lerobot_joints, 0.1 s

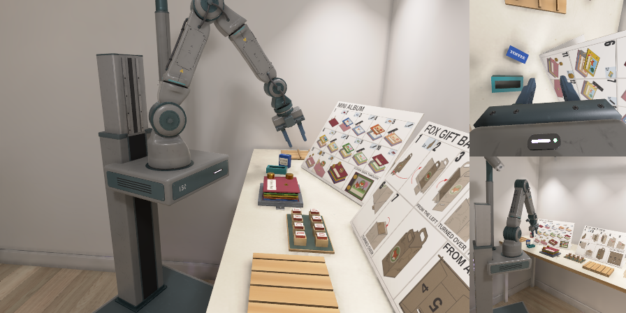R joints -51 17 -5 126 6 11 101, 393 349 123, 30 31 -90, 81 42 41, 48. Torso joints 479. Base. Camera 791 -773 370, -50 83 -26, 86 52 0
{"j1.pos": -50.5, "j2.pos": 16.9, "j3.pos": -4.8, "j4.pos": 126.4, "j5.pos": 6.3, "j6.pos": 11.3, "j7.pos": 101.5, "grip.pos": 44, "t1.pos": 478.9, "forward.pos": 0.0, "left.pos": 0.0, "turn_left.pos": 0.0}

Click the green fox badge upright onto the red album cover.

{"j1.pos": -56.9, "j2.pos": 19.0, "j3.pos": -4.6, "j4.pos": 122.7, "j5.pos": 7.5, "j6.pos": 12.0, "j7.pos": 105.4, "grip.pos": 44, "t1.pos": 478.9, "forward.pos": 0.0, "left.pos": 0.0, "turn_left.pos": 0.0}
